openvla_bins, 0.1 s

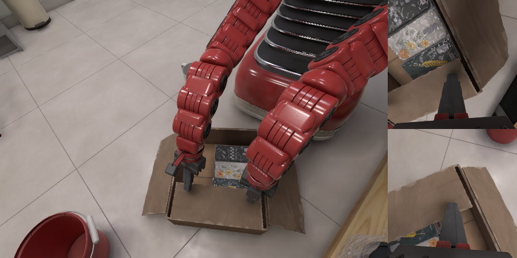R -19 178 594, -7 80 60, -80 -40 44, 0. L 167 203 562, 6 64 76, 86 35 -37, 0. Camera 730, -12 -56 -82

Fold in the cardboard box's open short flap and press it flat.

124 110 130 130 139 127 0 128 128 128 128 128 128 0
